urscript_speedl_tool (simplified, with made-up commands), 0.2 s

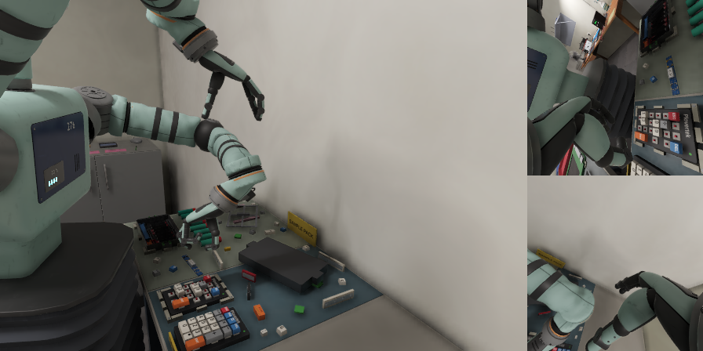R -59 72 613, 0 100 0, 99 0 12, 81, tips 13 -10 103, 18 89 104, 3 90 105. L -135 369 611, -4 95 -30, 99 0 -13, 16, tips 14 -19 90, 14 -60 92, 5 -36 62. Base. Camera 1297, 1 30 95, 100 -2 0

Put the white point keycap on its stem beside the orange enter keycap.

right: speedl(in_tool([-0.002, 0.000, 0.000, 0.00, 0.00, 0.00]), a=5)
right: rq_move(0)
right: set_thumb([0.000, 0.000, 0.000])
right: set_index([0.000, 0.000, 0.000])
right: set_middle([0.000, 0.000, 0.000])
left: speedl(in_tool([0.102, 0.060, 0.008, -0.36, 0.27, -1.02]), a=5)
left: rq_move(202)
left: set_thumb([0.000, 0.000, 0.000])
left: set_index([0.000, 0.000, 0.000])
left: set_middle([0.000, 0.000, 0.000])
set_base([0.000, 0.000, 0.00])
